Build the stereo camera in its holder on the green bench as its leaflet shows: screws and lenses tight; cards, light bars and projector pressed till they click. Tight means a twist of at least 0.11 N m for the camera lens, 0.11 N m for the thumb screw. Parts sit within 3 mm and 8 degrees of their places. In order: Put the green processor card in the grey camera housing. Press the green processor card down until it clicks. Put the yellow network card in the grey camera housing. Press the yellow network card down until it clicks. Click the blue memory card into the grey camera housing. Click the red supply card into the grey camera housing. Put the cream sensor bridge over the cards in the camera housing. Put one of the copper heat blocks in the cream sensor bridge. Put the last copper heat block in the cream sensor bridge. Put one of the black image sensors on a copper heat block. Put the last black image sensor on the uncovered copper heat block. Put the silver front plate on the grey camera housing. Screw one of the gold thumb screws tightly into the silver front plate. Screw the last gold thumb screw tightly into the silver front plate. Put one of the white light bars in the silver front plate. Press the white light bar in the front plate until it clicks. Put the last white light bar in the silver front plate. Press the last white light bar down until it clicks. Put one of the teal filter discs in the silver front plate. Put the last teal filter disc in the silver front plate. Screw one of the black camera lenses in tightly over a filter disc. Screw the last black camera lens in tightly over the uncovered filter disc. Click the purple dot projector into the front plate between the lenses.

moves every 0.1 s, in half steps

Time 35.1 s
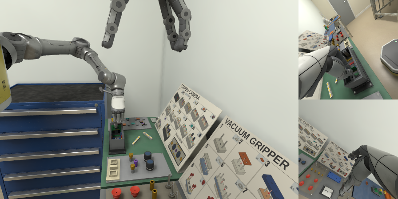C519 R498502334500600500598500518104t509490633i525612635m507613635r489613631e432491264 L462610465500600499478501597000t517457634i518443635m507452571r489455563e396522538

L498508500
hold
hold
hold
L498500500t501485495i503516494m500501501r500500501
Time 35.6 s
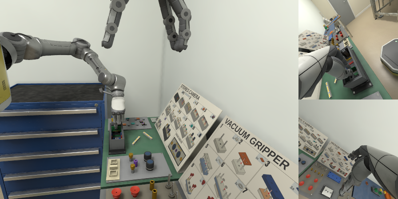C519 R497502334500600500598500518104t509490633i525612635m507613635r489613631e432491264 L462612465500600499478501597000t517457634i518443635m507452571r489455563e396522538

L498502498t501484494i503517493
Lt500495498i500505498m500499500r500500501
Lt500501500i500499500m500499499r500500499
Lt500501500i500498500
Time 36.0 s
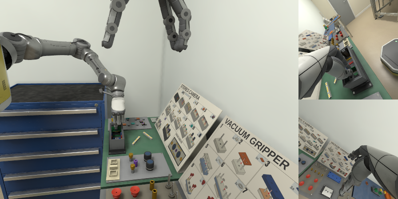C519 R498502334500600500598500518104t509490633i525612635m507613635r489613631e432491264 L462612464500600499477501597000t517457634i518442635m507451571r489455563e397523538

Lt500502500
Li500499500
Lt499504500i499497500
Lt499506500i499496499
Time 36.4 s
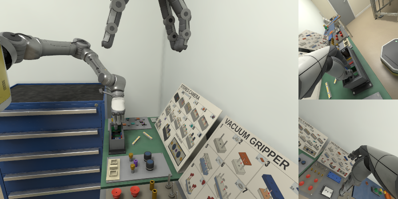C519 R497502334500600500598500518104t509490633i525612635m507613635r489613631e432491264 L462612464501600499478501597000t517457633i518440635m507451571r489455563e397523538

Lt499507501i499497500
Lt499507501
Lt499507501
L496496502t499507502
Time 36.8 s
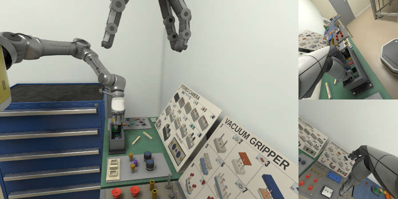C519 R498502334500600500598500518104t509490633i525612635m507613635r489613631e432491264 L462612464501600499478501597000t517459632i517437635m507452571r489455563e397523538

L498494502502500500500t498508502
L498498494512502504500e526490487
L499504484522504505500
L501504480528504505500
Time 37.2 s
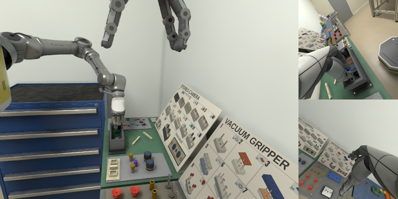C519 R497502334500600500598500518104t509490633i525612635m507613635r489613631e432492264 L462612463498600508479492597003t516464634i517437635m507452571r489455563e401521536

L501502480526504505500t499504501
L499504486516502503500t500498500i500499500m500500502r500501503
L498510494t501496500m500499504r500501506
L498512498i500499500m500501507r500501506
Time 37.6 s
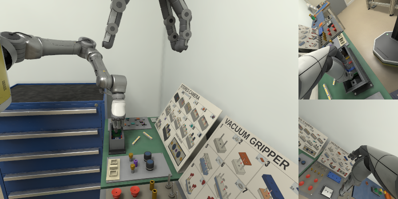C519 R498503334500600500598500518104t509490633i525612635m507613635r489613631e432491264 L462613460496598520481479596005t516465634i517436635m507451573r489456566e407521532

L498512500r500501505
L498512500m500500502
L498512500m500500502r500500502
L496516500t500501500
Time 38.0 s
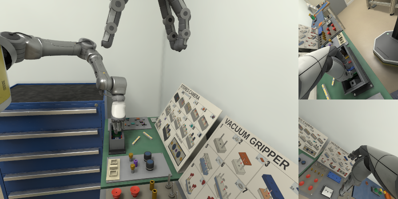C519 R497502334500600500598500518104t509490633i525612635m507613635r489613631e432491264 L463615460496598520481479596003t516463634i517436635m507452577r489457570e407522532

L496518502
Lm500501501
Lt500499500
hold
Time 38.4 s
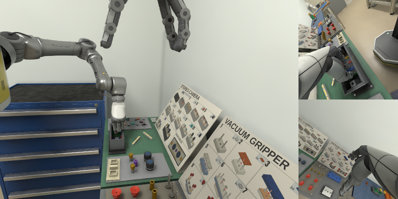C519 R497502334500600500598500518104t509490633i525612635m507613635r489613631e432492264 L463615460497598521481479596004t516464634i517436635m507453580r489456571e408523531

hold
L496494502498502500500
L496474504t500499501
L496456506e492470506
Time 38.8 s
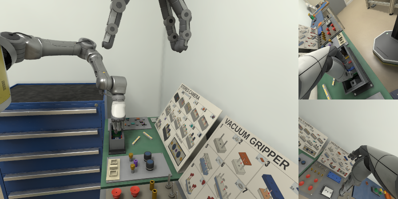C519 R498503334500600500598500518104t509490633i525612635m507613635r489613631e432492264 L463614460496598521481479596003t516464634i517436635m507453580r489456571e407521532

L494450510496500500500t500501500i500498500e488466510
L491458522496500498500e482470511
L489470538494500498500
L488480554494500500500t500501500
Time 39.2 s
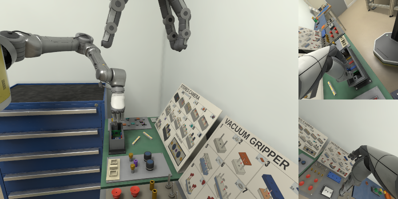C519 R497502334500600500598500518104t509490633i525612635m507613635r489613631e431491263 L462605465498598518481482597004t516464634i517434635m507453580r489456571e402514535

L486490567492500500500
L485496579490500498500
L481502589488500498500
L480510597488500498500
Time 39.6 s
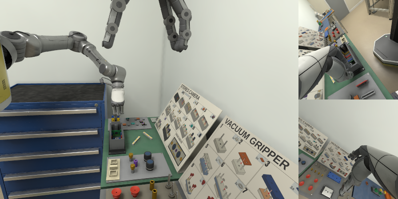C519 R498502334500600500598500518104t509490633i525612635m507613635r489613631e431491263 L459604481498599511481489598005t516465634i517434635m507453580r489456571e390513541

L478514601488500498500
L480520599488500498500
L481524589490500498500e474514509
L486528565494500500500e492512502
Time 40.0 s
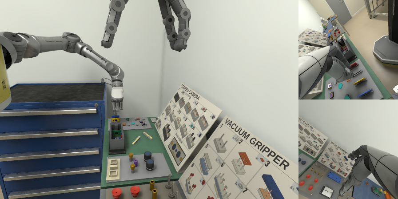C519 R497502334500600500598500518104t509490633i525612635m507613635r489613631e431491264 L455608499500600502481498598005t516465634i517434635m507453580r489456571e380515545

L491528540498500500500
L497518518
L498508504
hold
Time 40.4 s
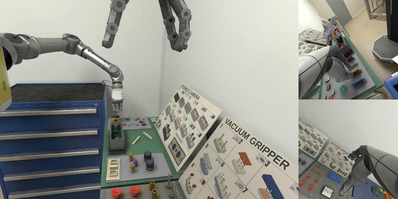C519 R498502334500600500598500518104t509490633i525612635m507613635r489613631e432492264 L454613507500600500481500598005t516465634i517434635m507453580r489456571e379517545

hold
hold
L498510498500502500500
L496522498
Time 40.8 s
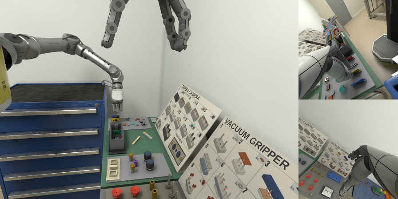C519 R497502334500600500598500518104t509490633i525612635m507613635r489613631e432492264 L454614507500600500481500598005t516465634i517434635m507453580r489456571e380517545

L496524500
L498518500
L498516500
L498514498
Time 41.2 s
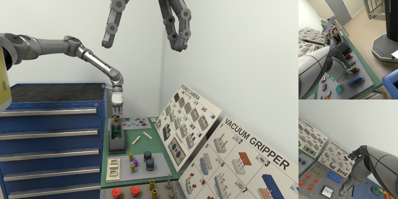C519 R497502334500600500598500518104t509490633i525612635m507613635r489613631e432492264 L454618507500600500482500598005t516465634i517434635m507453580r489456571e381520544

L498508498
hold
hold
Lt501498500i500501500
Lt501495500i500505500
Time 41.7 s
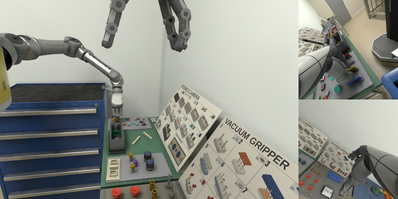C519 R497502334500600500598500518104t509490633i525612635m507613635r489613631e432492264 L454620507500600500482500598005t516465634i517434635m507453580r489456571e381521544

Lt501495500
Lt501495500i501505500
Lt501495500i501505500
Lt501496500i501505500
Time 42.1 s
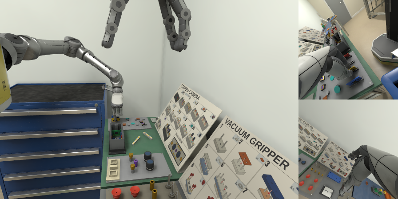C519 R497502334500600500598500518104t509490633i525612635m507613635r489613631e432492264 L454620507500600500482500598000t517458634i518440636m507453580r489456571e381521544

Lt501496500i500505500
Lt500497498i500504498r500500499
Lt501494497i501506497m500500497r500500497
Lt501493497i501504497
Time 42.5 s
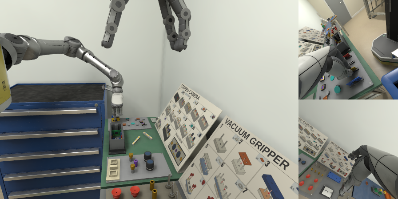C519 R497502334500600500598500518104t509490633i525612635m507613635r489613631e432492264 L454620506500600500482500598000t517459635i518445635m507453579r489456570e381521544

Lt501492498i501502499m500500496r500500497
L498494500t501492498i501503498m500500497r500500497
L498476498t500495498m500500497r500500497
L500456496t500496498i500506497m500500497r500500497
